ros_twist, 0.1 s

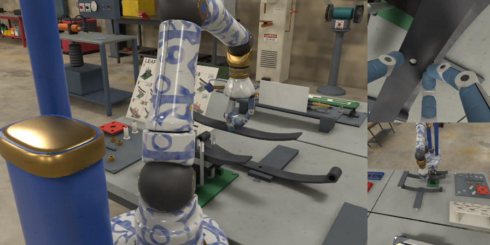R 507 90 1044, 4 -1 -100, 100 0 4, 20, tips 0 -43 145, 5 3 146, -4 3 146. Base. Camera -364 -373 1441, 73 57 -38, 61 -79 -2

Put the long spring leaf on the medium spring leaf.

twist: {linear: {x: -0.184, y: 0.104, z: 0.098}, angular: {x: 0.00, y: 0.04, z: 0.00}}
gripper: {position: 0.043}
thumb: {thumb_x: 0.000, thumb_y: 0.000, thumb_z: 0.000}
index: {index_x: 0.000, index_y: 0.000, index_z: 0.000}
middle: {middle_x: 0.000, middle_y: 0.000, middle_z: 0.000}
cmd_vel: {linear: {x: 0.000, y: 0.000}, angular: {z: 0.00}}
